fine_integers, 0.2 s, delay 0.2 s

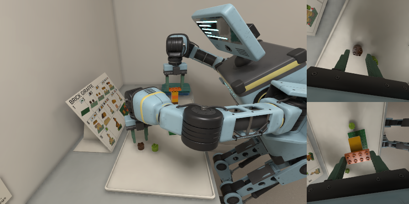R 441 -30 226, 0 1 -100, -98 -19 0, 63. L 593 192 60, -1 -1 -100, -93 -37 1, 44. Base. Camera 441 766 531, 13 -89 -44, -99 -12 -5
44147,-3007,22642,-24200,19957,99,6266,59341,19212,6033,25934,-17553,10,4367,0,0,0

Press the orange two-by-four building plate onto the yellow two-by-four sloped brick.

44166,-3014,21114,-24200,19956,97,5236,59342,19205,6026,25933,-17554,7,4367,-9,-11,0
